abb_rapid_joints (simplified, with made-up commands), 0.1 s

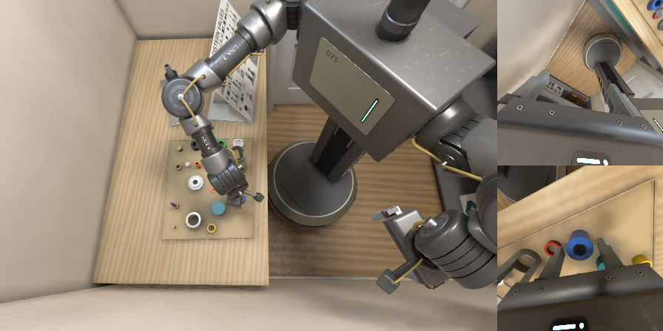R joints 80 4 -116 89 -63 -9 42, 461 -52 50, 0 0 -100, 73 68 0, 62. L joints -11 139 38 140 -58 48 160, 304 317 471, -11 0 -99, -23 -97 3, 110. Torso joints 816. Base. Camera 530 178 1045, -17 -29 -94, -79 62 -5
T_ROB_R: MoveAbsJ [80.1,3.8,-116.1,88.8,-63.2,-9.3,42.1], v10, fine, tool0;
T_ROB_R: g_MoveTo 61.7;
T_ROB_L: MoveAbsJ [-10.7,138.7,37.7,139.8,-57.8,48.0,160.3], v10, fine, tool0;
T_ROB_L: g_MoveTo 110.0;
Set_torso [816.4];
Set_base [0.0,0.0,0.0];

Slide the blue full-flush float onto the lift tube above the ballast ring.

T_ROB_R: MoveAbsJ [80.1,3.8,-116.1,88.7,-63.2,-9.3,42.1], v10, fine, tool0;
T_ROB_R: g_MoveTo 35.7;
